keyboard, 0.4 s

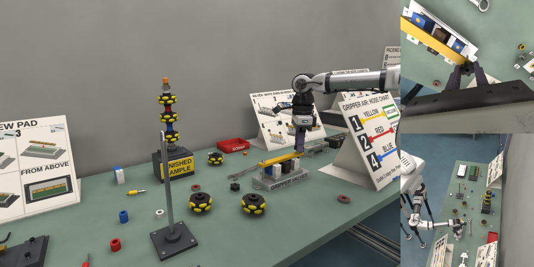R 344 281 742, -1 100 0, 24 0 97, 30. Base. Camera 1238, -1 28 96, 100 5 0

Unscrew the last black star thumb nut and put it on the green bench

> s1 q51 x29
